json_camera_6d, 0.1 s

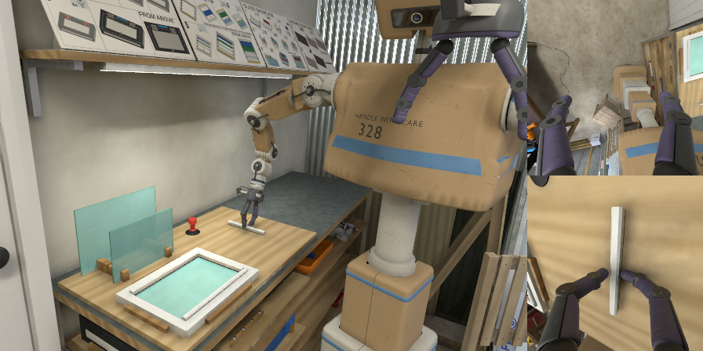R -66 197 1380, -25 96 -9, 46 20 87, 17, tips 0 -18 146, 0 16 146. L 245 -70 439, -4 96 28, -70 -23 68, 126, tips 0 75 146, 0 -74 147. Base. Camera 607, 4 -96 -28
{"right": {"position": [-0.066, 0.197, 1.380], "rotation": [-0.853, -0.175, 0.491, 0.459, 0.196, 0.867], "gripper": 0.017, "thumb": [0.000, -0.018, 0.146], "index": [0.000, 0.016, 0.146]}, "left": {"position": [0.245, -0.070, 0.439], "rotation": [-0.717, 0.163, -0.678, -0.696, -0.228, 0.681], "gripper": 0.126, "thumb": [0.000, 0.075, 0.146], "index": [0.000, -0.074, 0.147]}, "base": [0.000, 0.000, 0.000]}

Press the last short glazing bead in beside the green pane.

{"right": {"position": [-0.067, 0.198, 1.379], "rotation": [-0.853, -0.175, 0.491, 0.458, 0.199, 0.866], "gripper": 0.011, "thumb": [0.000, -0.013, 0.146], "index": [0.000, 0.013, 0.147]}, "left": {"position": [0.245, -0.070, 0.440], "rotation": [-0.717, 0.164, -0.678, -0.696, -0.228, 0.681], "gripper": 0.126, "thumb": [0.000, 0.075, 0.146], "index": [0.000, -0.074, 0.147]}, "base": [0.000, 0.000, 0.000]}
